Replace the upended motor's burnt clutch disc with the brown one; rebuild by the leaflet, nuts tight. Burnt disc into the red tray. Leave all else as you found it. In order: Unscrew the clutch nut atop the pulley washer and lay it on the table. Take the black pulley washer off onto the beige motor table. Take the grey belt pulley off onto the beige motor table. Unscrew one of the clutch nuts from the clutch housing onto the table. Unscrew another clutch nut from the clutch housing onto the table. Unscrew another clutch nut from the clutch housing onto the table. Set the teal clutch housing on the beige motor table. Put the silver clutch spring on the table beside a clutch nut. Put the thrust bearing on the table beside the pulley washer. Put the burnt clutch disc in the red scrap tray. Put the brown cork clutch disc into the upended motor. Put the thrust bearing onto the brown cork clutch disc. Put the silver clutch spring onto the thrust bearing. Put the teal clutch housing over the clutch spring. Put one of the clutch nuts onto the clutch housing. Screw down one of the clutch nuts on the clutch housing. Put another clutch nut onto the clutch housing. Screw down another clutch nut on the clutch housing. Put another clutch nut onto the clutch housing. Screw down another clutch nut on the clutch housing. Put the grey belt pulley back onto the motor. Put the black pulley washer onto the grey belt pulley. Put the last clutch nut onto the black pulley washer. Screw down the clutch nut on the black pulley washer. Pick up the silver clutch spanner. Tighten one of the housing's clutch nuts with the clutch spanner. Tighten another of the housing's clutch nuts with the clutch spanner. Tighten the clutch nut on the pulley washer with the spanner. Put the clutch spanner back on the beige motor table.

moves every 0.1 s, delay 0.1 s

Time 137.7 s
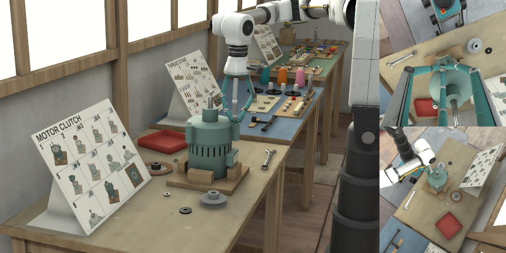C517 R536624658500600500405500467012t500487699i512506699m490506699e594542724

R501499498500515500500t500499500i501500500m499500500
R500499499500526500500t500499500i501501500m499501500
R500499499500540500500t500498500i502501500m499501500e502500500
R501499499500552500500t500498500i502502500m498501500
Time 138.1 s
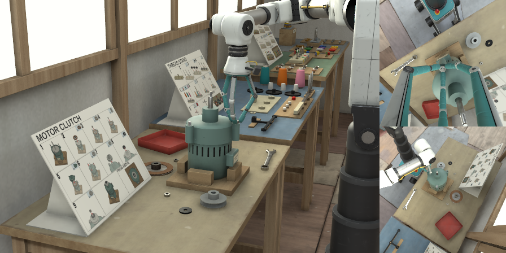C517 R536624658500600500401500489016t500485700i513506700m488508699e594542724

R501499498500560500500t500495500i504503500m495502500
R501499498500563500500t500495500
R501499499501564500500t500497500i502502500e502500501
R500499499501564500500
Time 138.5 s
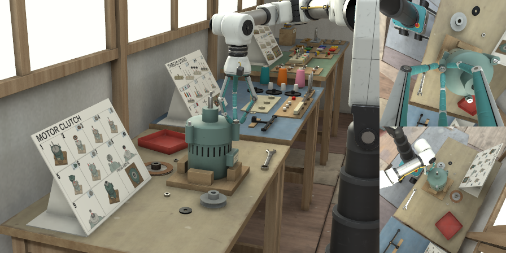C517 R536623658500600500418500557026t500480700i517509700m484510699e594543724

R500499499500563500500m499500500
R501500498500563500500
R501500499500563500500
R501499499500564500500
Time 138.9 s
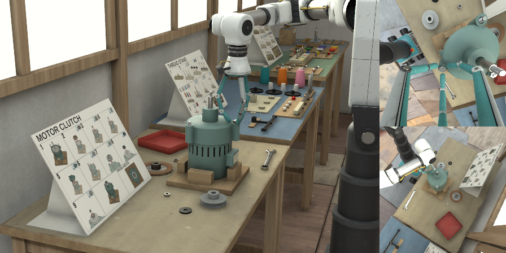C517 R536624658500600500482500598027t500480700i517510700m483510699e594543724

R501499499500564500500e504500501
R501499499500564500500
R500499498501563500500
R500499498501563500500
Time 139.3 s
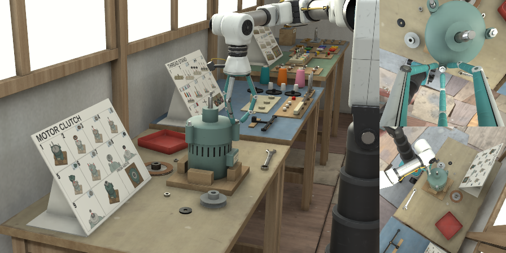C517 R536623658500600499557500582027t500480700i517510700m483510699e594544724

R500499498500564500500
R501499499500564500500
R502500499500564500500e505502501
R501499499501563500500
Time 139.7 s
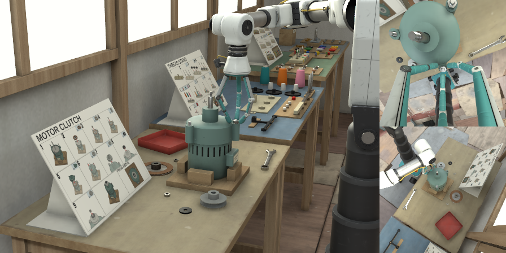C517 R536623658500600499598500518027t500480700i517510700m483510699e595546724

R501499499501563500500
R501499498500563500500
R501500498500564500500
R500499499500564500500e504503501
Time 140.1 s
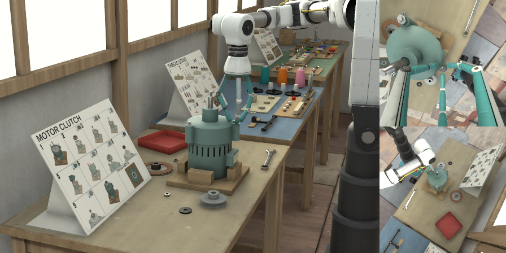C517 R536623658500600500583500444027t500480700i517510700m483510699e595547724

R500499499500564500500
R500499499500564500500
R501500498500563500500e503502501
R501499499500560500500
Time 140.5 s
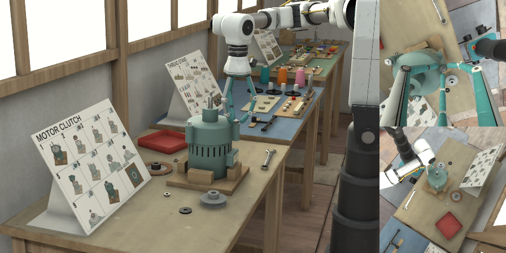C517 R536623658500600500519500402027t500480700i517510700m483510699e595548724

R501499499500542500500
hold
hold
hold
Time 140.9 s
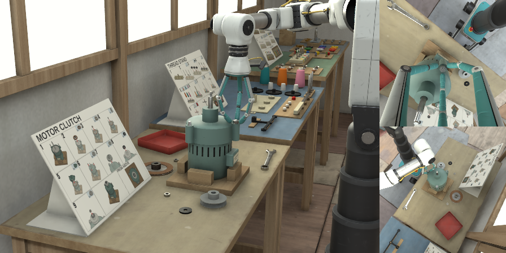C517 R536623658500600500474500404027t500480700i517510700m483510699e595549724

hold
R500499498501498500500t500505500i495497500m504498500
R500499498501494500500
R500499498500485500500t500505500i495497500m504498500
R501499499500475500500t500505500i495497500m504498500
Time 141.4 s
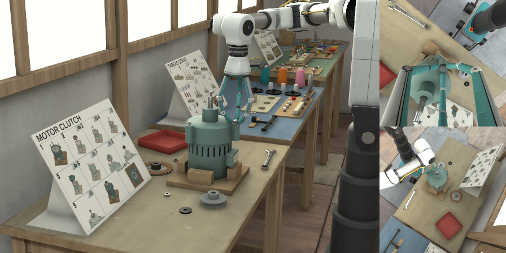C517 R536623658500600500475500403020t500484700i514508700m486508699e595549724

R501499499500460500500t500505500i499500500m504498500
R501500499500447500500t500501500m504498500e504496502
R500500499500440500500t500503499i495496498m504498499
R501500499500437500500t500507497i489492496m508496496
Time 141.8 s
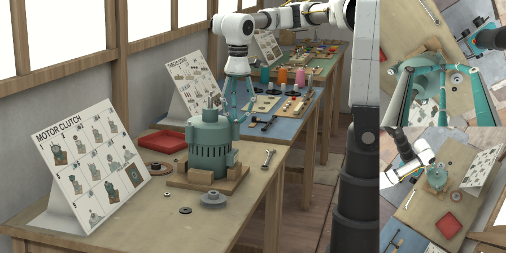C517 R536623658500600500518500402015t500487700i512508700m488507700e595549724

R501499498500437500500t500509497i487491495m511495496
R501499499500436500500t500510497i487490495m513494495e503495502
R500499498500436500500t500510496i486490494m514493494
R501499499500436501500t500511496m515493494
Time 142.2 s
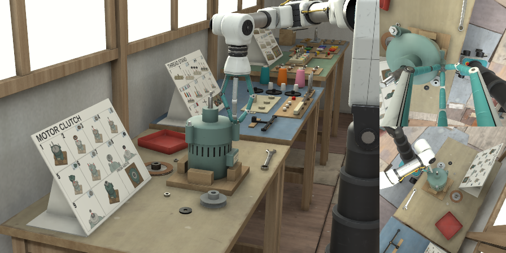C517 R536624658500600499582500443013t500488699i511507700m489506699e595547724

R501499499500437501500
R501499499500437500500i486489494e503496502
R501499499501436500500
R500499499500436500500
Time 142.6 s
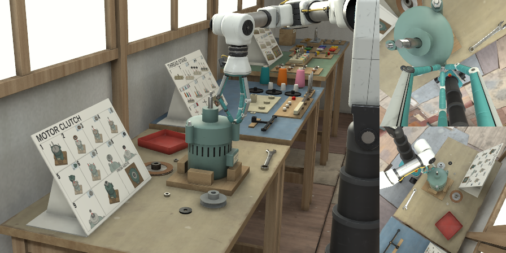C517 R536623658500600499599500517012t500488699i511507700m489506699e595546724

R500499499500436500500
R501499499500437500500e503495502
R501499499500437500500
R500499499500436500500m515494495
